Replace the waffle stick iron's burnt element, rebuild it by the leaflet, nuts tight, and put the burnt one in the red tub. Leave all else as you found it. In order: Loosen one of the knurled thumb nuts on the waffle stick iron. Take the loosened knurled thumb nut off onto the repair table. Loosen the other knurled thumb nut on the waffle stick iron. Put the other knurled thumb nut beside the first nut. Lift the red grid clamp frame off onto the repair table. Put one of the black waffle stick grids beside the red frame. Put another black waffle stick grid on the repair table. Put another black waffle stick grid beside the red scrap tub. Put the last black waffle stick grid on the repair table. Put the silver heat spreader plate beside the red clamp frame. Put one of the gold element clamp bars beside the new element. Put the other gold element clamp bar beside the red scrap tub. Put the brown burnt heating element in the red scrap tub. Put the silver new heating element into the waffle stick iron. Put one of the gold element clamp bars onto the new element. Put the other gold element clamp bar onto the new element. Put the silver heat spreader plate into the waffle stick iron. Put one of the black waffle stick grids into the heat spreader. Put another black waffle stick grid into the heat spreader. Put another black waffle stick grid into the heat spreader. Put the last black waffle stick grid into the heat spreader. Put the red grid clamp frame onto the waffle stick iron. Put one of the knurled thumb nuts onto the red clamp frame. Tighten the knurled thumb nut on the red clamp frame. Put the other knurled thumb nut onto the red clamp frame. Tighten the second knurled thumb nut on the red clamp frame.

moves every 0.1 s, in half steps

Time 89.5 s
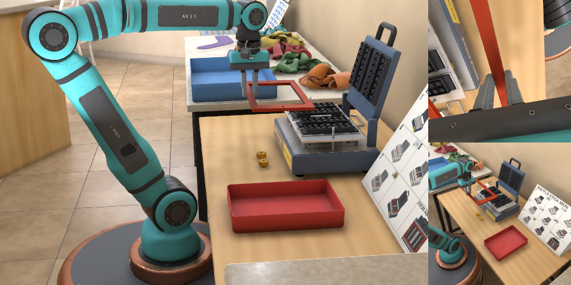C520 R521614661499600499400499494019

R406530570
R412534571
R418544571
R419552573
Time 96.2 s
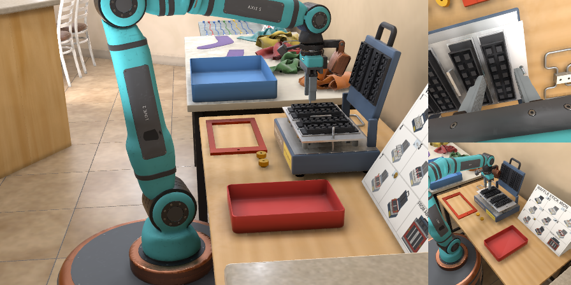C520 R567619668500600500494500600049

hold
hold
hold
R498512500
R496526500
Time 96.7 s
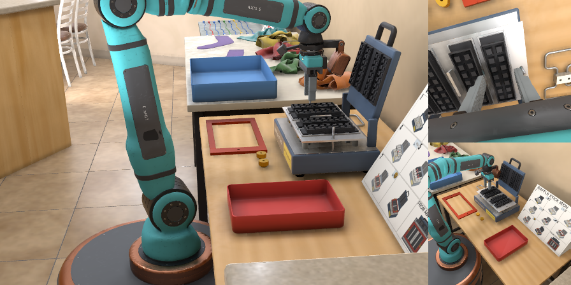C520 R566620668500600500494500600049

R496538500
R498538500
R498532500
R498526500
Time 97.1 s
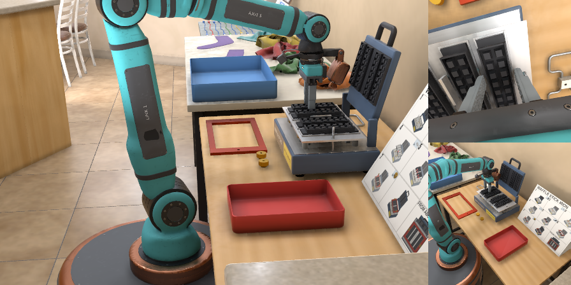C520 R566626668500600500494500600049

R498516500
hold
hold
R498498500500500498460
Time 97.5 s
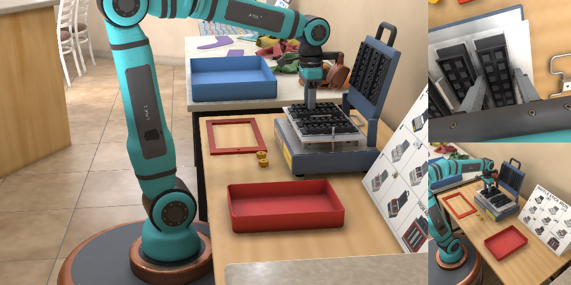C520 R566628668500600500494500600048

R498498498500500498460
R498498500500500500460
hold
R498498500
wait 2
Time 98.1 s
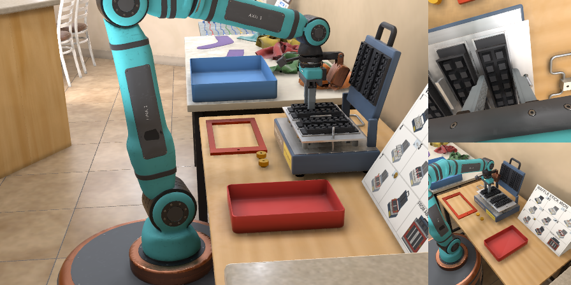C520 R566628668500600500494500600042

R498484500
R498468500500498498500
R496446502500486498500
R491430509500470500500
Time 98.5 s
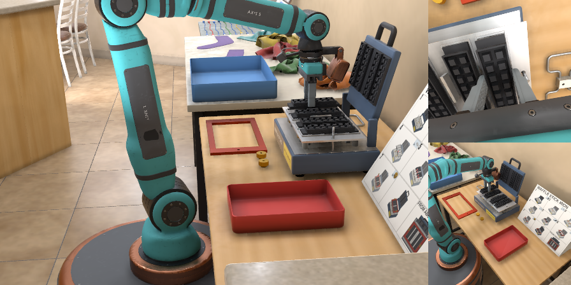C520 R566623668500600500490500599042

R477424534500450500500
R462428562500434500500
R445456589500424500500
R437486602500420500500
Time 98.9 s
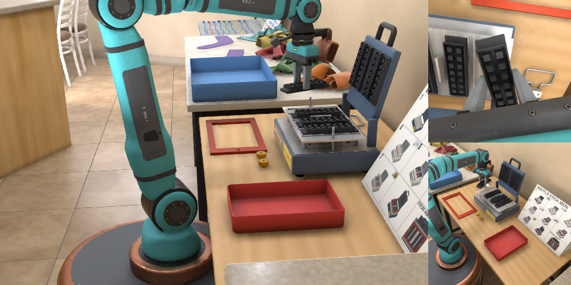C520 R560613679500600499454501589042

R435522607502418501500
R436546604502416501500
R440568595502416501500
R446584587501418501500
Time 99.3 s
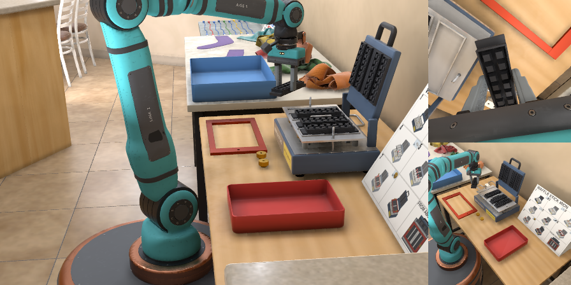C520 R550621695500600499418501558042

R454600573501418502500
R462610559501418502500
R473618541503420501500
R482618527502424499500
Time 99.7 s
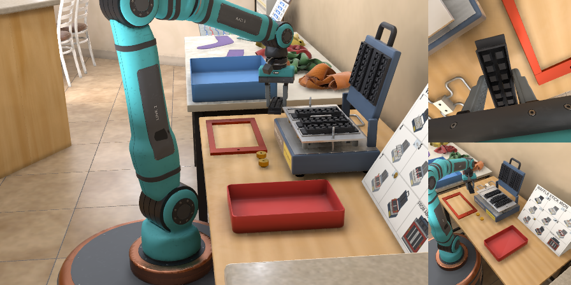C520 R545639705500600499401500515042

R489600515502444500500
R492576505502464500500
R496550500
R496532498
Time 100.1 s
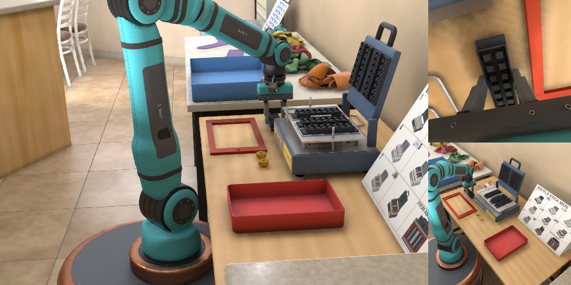C520 R544652706500600500400500494042

R498520498
hold
R498500500
hold
hold
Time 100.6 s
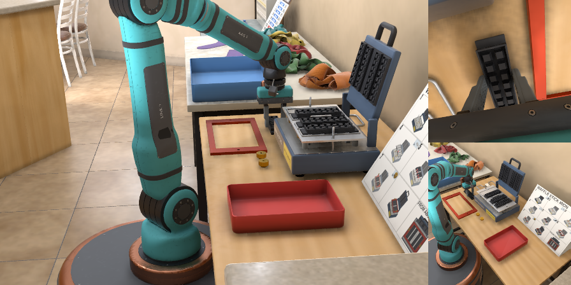C520 R544654706500600500400500494042

R498498500500500500510
R498498500500500500507
hold
hold
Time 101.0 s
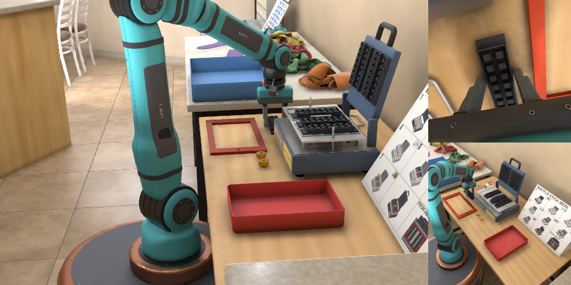C520 R544654707500600500400500494049

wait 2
R498484498
R498464498500504500500
R500434494500522500500
R503408488500544500500
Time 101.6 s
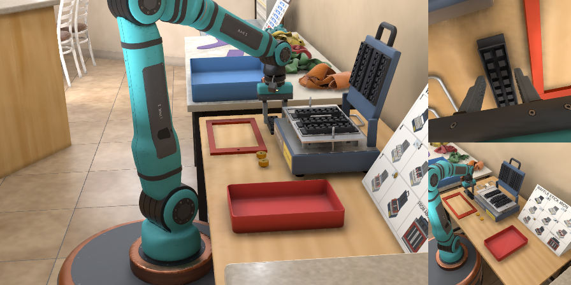C520 R544651706500600500400500495049

R511388468500566500500
R520380447500580500500
R532392421500586500500
R541408403500588500500
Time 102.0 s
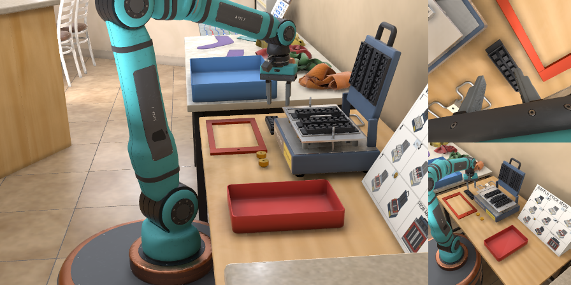C520 R547631699500600501407499537049

R549430386497588499500
R553446377497590499500
R554462371497590500500
R557472368499590499500
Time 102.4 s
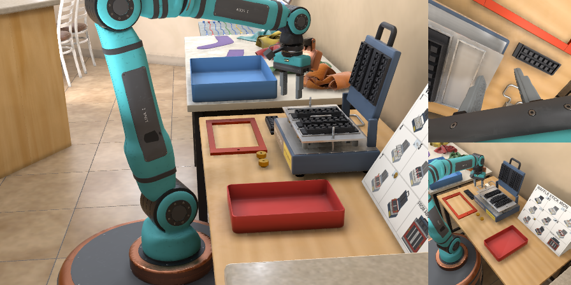C520 R556621680500600501437499578049

R557482369498588499500
R555488372498584499500
R545494393497568501500
R533496418496552499500
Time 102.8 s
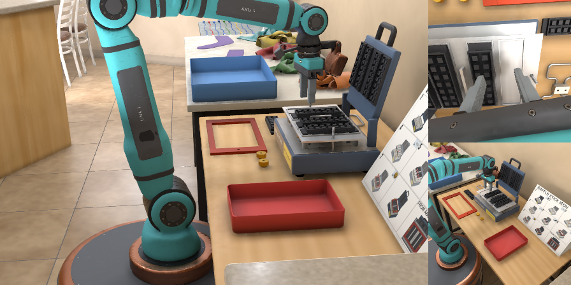C520 R565619659500600502481498598049

R519498453496530499500
hold
hold
hold
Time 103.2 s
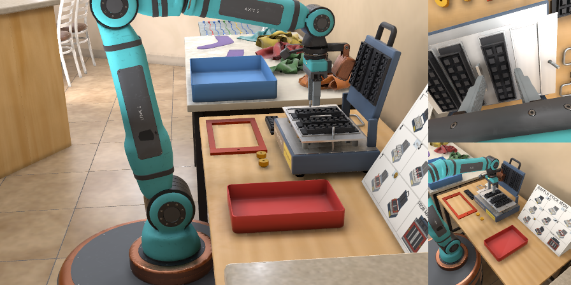C520 R567619654500600500494500600049

hold
R498514500
R498528500
R498538500
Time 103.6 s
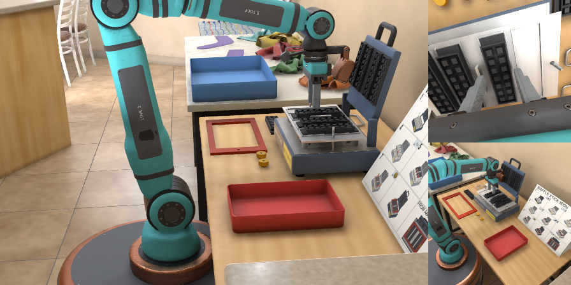C520 R567621654500600500494500600049

R498538500
R498532500
R498526500
R498516500
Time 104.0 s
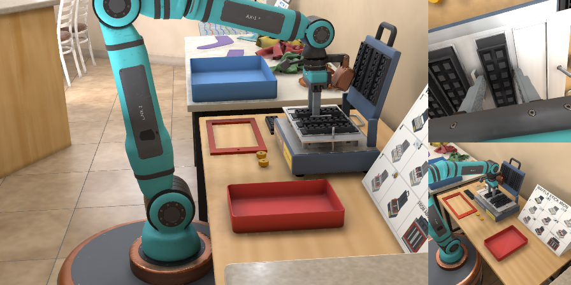C520 R567627654500600500494500600049

hold
hold
R498498500500500500460
R498498500500500500460
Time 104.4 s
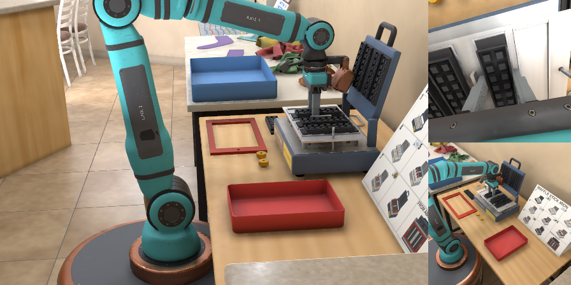C520 R567628654500600500494500600041

R498498500500500500460
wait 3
R498484500
R496468498
R483454487
R464448470
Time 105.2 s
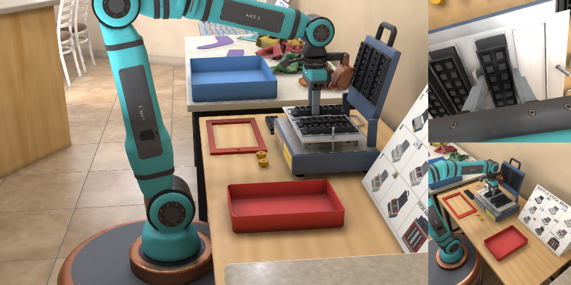C520 R567624653500600500494500600042

R437446448
R416452429
R401462416
R393476409
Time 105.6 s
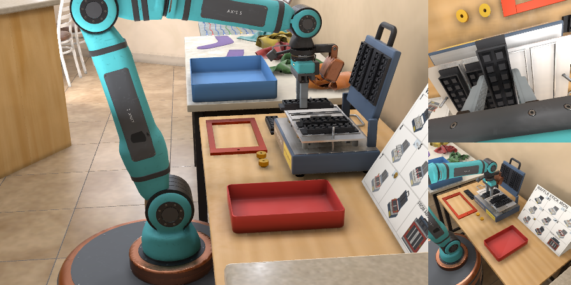C520 R555617643500600500494500600042

R392492407
R392504407
R393518409
R395532411
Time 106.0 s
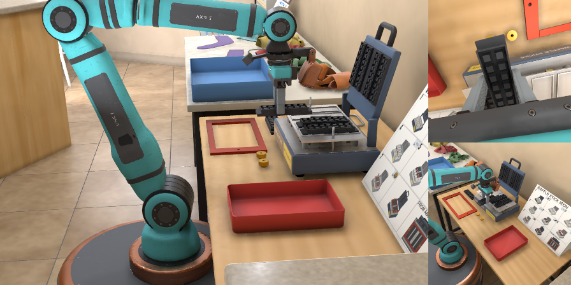C520 R540616630500600501494499600042

R401548416
R407564420
R418584429
R428600437
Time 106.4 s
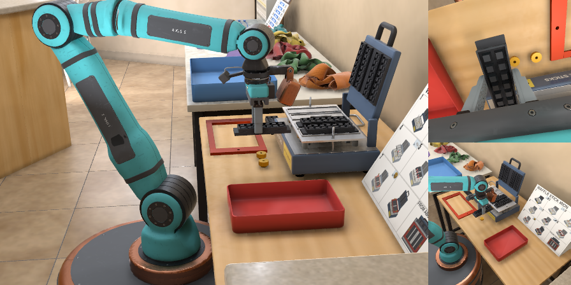C520 R522626614500600501494499600042

R445614453
R460618465
R477604481
R489582489
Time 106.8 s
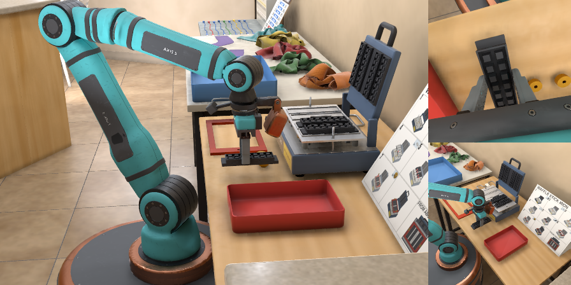C520 R515643608500600500494500600042

R496556496
R498538500
R500520500
hold
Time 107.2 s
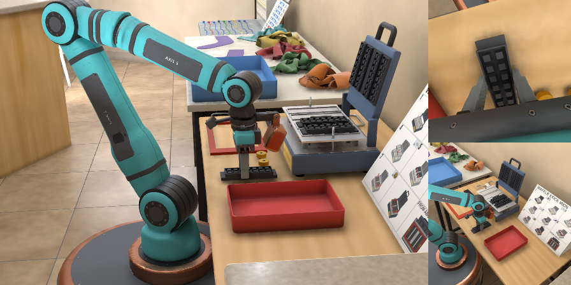C520 R514653607500600500494500600042

R500502500
hold
hold
R498500500500500500510
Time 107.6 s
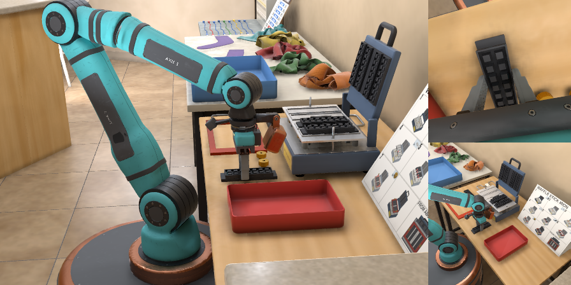C520 R514654607500600500494500600042

R498498500500500500507
hold
R500498500
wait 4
R502500500
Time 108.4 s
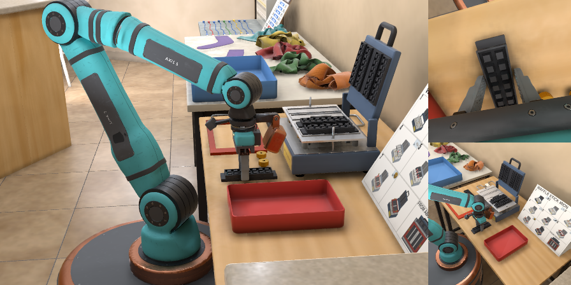C520 R514654607500600500494500600049

hold
hold
hold
hold
R500484500
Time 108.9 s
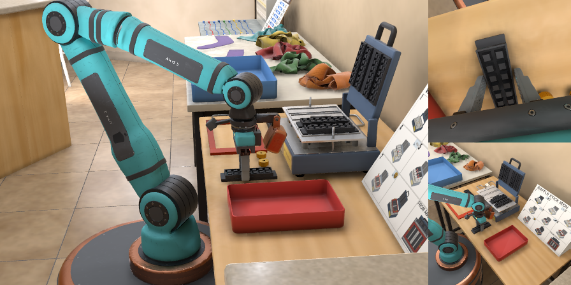C520 R514654607500600500494500600049

R502466500
R508436504
R519414511
R545398523
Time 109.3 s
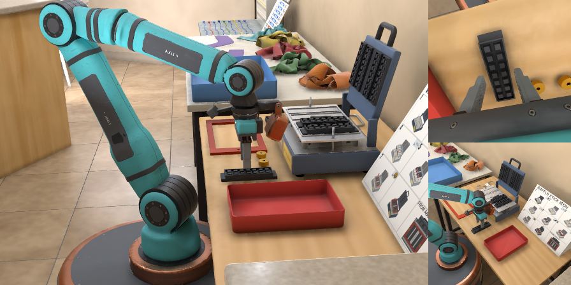C520 R516644608500600500494500600049

R568398532
R591406544
R607418551
R617430557
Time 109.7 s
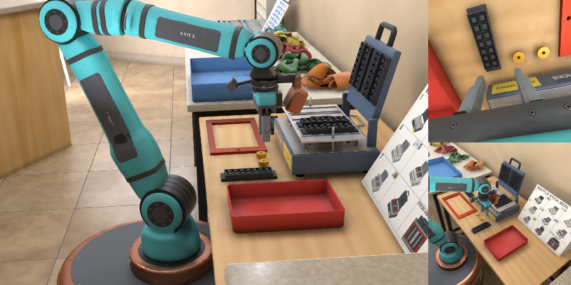C520 R531628615500600499494501600049

R621442560
R624450562
R626456562
R626464562
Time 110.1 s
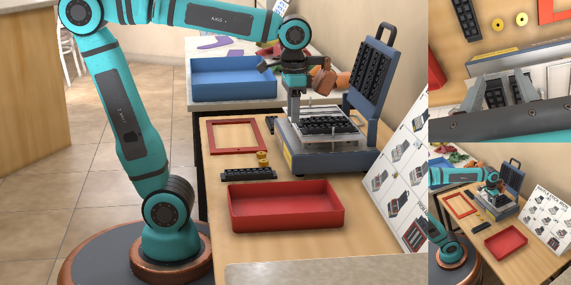C520 R551620625500600499494501600049

R622474562
R601488550
R574500537
R539506520
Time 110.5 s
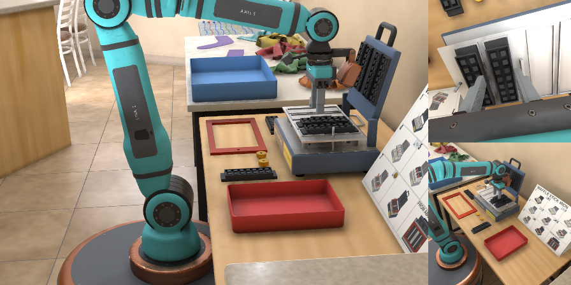C520 R567618633499600500494500600049

hold
R504500504
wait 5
R496498500
hold
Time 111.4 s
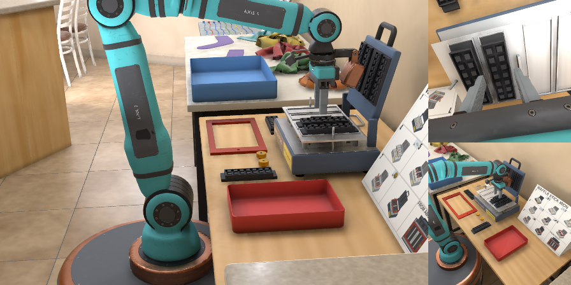C520 R569619634500600500494500600049

hold
hold
hold
R500512500
R500526500
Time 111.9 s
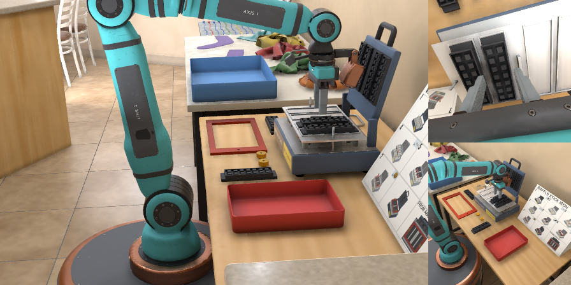C520 R568619634500600500494500600049

R500538500
R498538500
R496534500
R498526500
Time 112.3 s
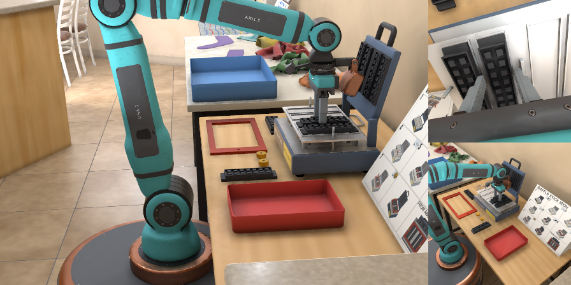C520 R569625634500600500494500600049

R498516500
hold
hold
R498498502500500500460
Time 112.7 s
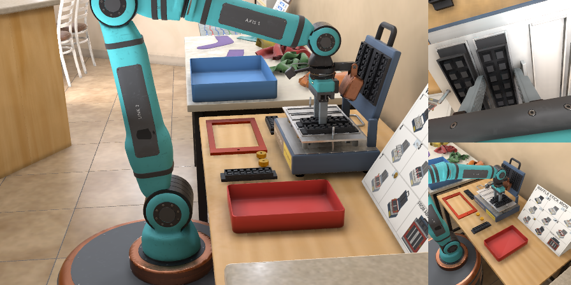C520 R569628634500600500494500600049

R498498502500500500460
R498498500500500500460
R498498500500500500490
R498498500500500500490
R498498500500500500490
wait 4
R498484500
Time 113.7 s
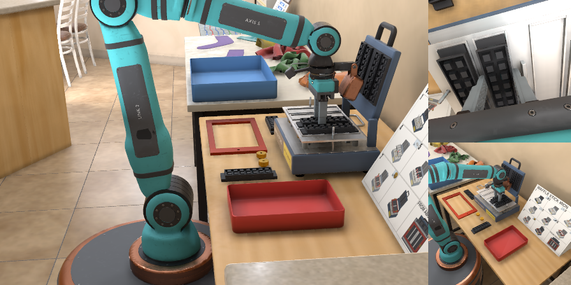C520 R569628634500600500494500600042

R496468498
R489454491
R475452478
R453452453
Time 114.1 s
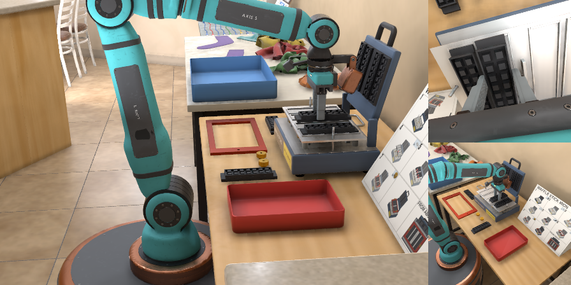C520 R567621632500600500494500600042

R430458430
R411464412
R402474404
R400484402
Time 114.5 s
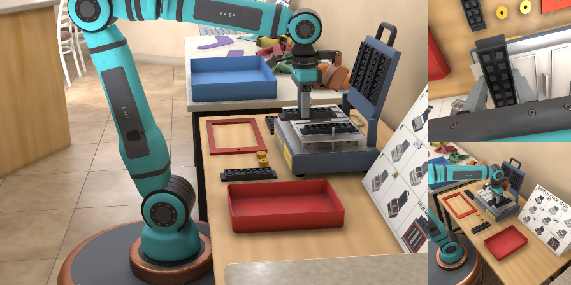C520 R553616618500600501494499600042

R400494400
R400506402
R402522404
R407542408
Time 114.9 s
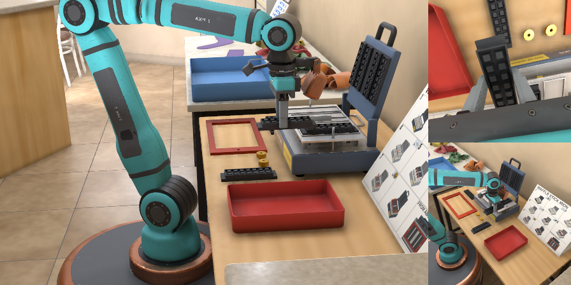C520 R537618601500600501494499600042

R415564417
R428588429
R443608444
R460622462
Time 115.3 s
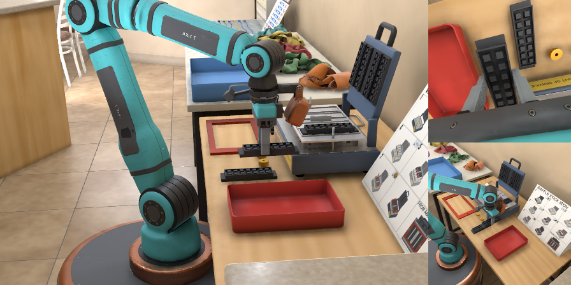C520 R526633590500600501494499600042

R473624476
R485608487
R492584496
R498556498
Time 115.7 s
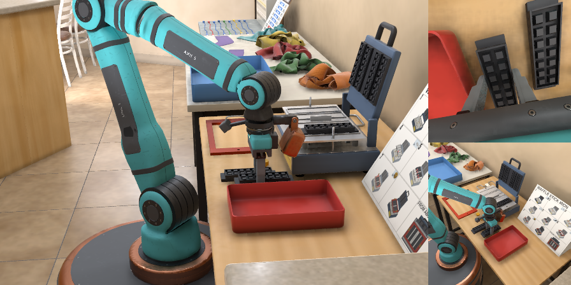C520 R523650588499600500494500600042

R498536500
R498520500
hold
hold
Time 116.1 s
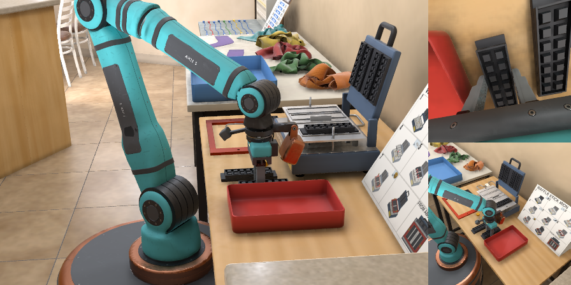C520 R523654588500600500494500600042

hold
hold
hold
R500500502
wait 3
R498500500500500500510
R498500500500500500507
hold
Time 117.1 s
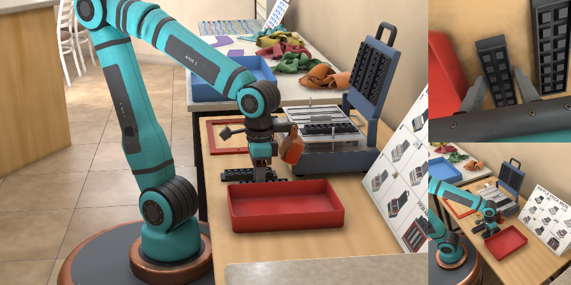C520 R523654588500600500494500600049

hold
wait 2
R500486502
R500468502
R506438506
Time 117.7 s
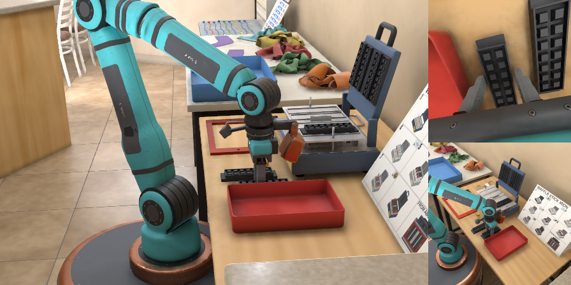C520 R523651588500600500494500600049

R513416515
R532400532
R551396549
R568402562
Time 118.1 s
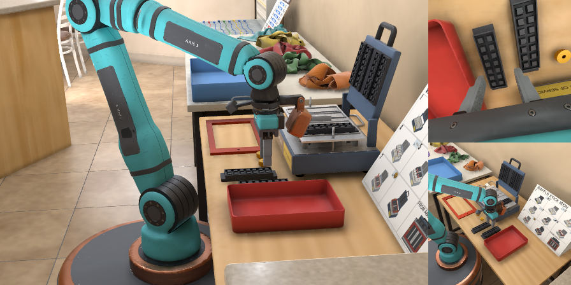C520 R529636593500600499494501600049

R582410569
R592422574
R600432576
R606442577
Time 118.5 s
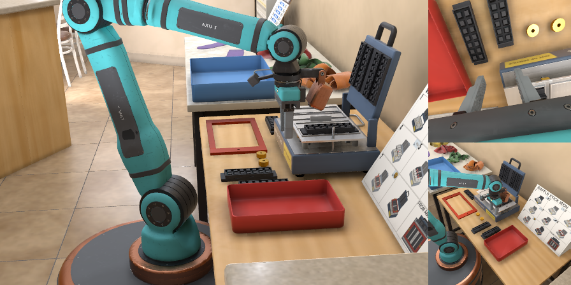C520 R544623605500600499494501600049

R610450575
R614462571
R614476565
R595494550
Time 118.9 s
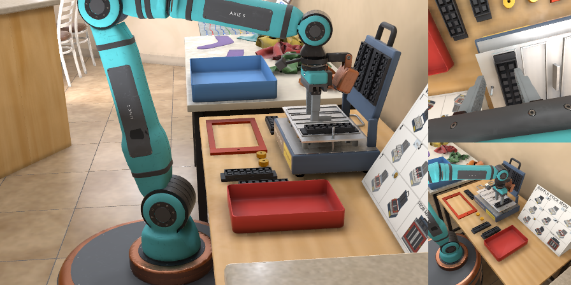C520 R563617616499600499494501600049

R568508532
R537512516
hold
hold
